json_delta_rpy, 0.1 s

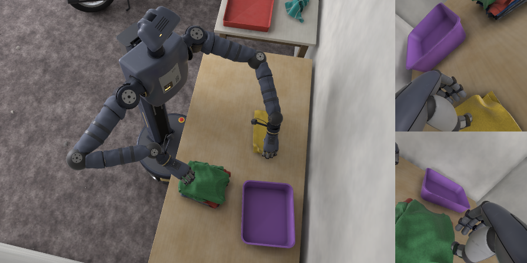R 458 -252 972, 30 7 -95, 93 22 31, 20, tips 15 29 124, 21 65 126, 4 65 125, -13 64 121, -27 66 109. L 628 161 816, -4 6 -100, -57 82 7, 30, tips 15 -24 124, 21 -69 125, 4 -70 125, -12 -69 122, -28 -71 110. Base. Camera 837 -553 2382, -32 32 -89, 74 67 -2

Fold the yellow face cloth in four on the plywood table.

{"left": {"position": {"x": 0.6, "y": -0.9, "z": -3.7}, "grip": 0.32}}
